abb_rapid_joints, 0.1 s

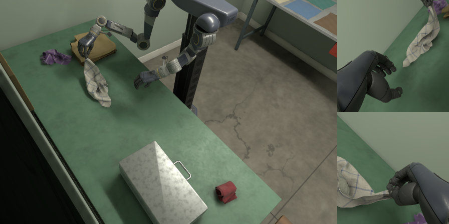R joints 19 18 17 96 41 -76 -51, 537 -318 955, 36 12 -92, 88 29 38, 0, tips 16 50 120, 23 55 124, 3 56 124, -13 52 122, -28 54 110. L joints 74 -27 -62 129 19 -79 -52, 402 91 968, 27 -17 -95, -80 50 -32, 40, tips 15 -20 124, 21 -74 125, 4 -75 125, -13 -75 121, -27 -77 109. Torso joints 637. Base. Camera 982 871 2041, -44 -40 -80, -76 64 10
T_ROB_R: MoveAbsJ [18.6,18.1,16.8,96.2,41.4,-75.7,-51.1], vmax, fine, tool0;
T_ROB_R: g_MoveTo 0.0;
T_ROB_R: Set_thumb [15.7,49.8,119.9];
T_ROB_R: Set_index [22.7,55.2,124.5];
T_ROB_R: Set_middle [3.2,55.7,124.1];
T_ROB_R: Set_ring [-12.6,51.6,121.8];
T_ROB_R: Set_little [-28.0,53.7,109.6];
T_ROB_L: MoveAbsJ [73.8,-27.5,-62.5,128.7,18.7,-79.0,-52.1], vmax, fine, tool0;
T_ROB_L: g_MoveTo 39.7;
T_ROB_L: Set_thumb [15.1,-19.7,124.4];
T_ROB_L: Set_index [20.9,-74.0,125.4];
T_ROB_L: Set_middle [4.2,-74.9,125.3];
T_ROB_L: Set_ring [-12.8,-75.1,121.4];
T_ROB_L: Set_little [-27.3,-77.0,109.4];
Set_torso [636.9];
Set_base [0.0,0.0,0.0];

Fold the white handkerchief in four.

T_ROB_R: MoveAbsJ [21.0,19.9,17.5,91.9,41.8,-77.1,-55.1], vmax, fine, tool0;
T_ROB_R: Set_thumb [18.5,64.9,112.3];
T_ROB_R: Set_index [19.8,42.4,118.9];
T_ROB_R: Set_middle [4.0,49.4,121.3];
T_ROB_R: Set_ring [-12.6,51.5,121.8];
T_ROB_R: Set_little [-28.0,53.6,109.6];
T_ROB_L: MoveAbsJ [73.2,-29.2,-68.3,127.4,10.2,-76.1,-46.6], vmax, fine, tool0;
T_ROB_L: g_MoveTo 39.5;
T_ROB_L: Set_thumb [15.0,-19.6,124.4];
T_ROB_L: Set_index [21.0,-74.8,125.4];
T_ROB_L: Set_middle [4.2,-75.2,125.4];
T_ROB_L: Set_ring [-12.8,-75.8,121.3];
T_ROB_L: Set_little [-27.2,-77.6,109.4];
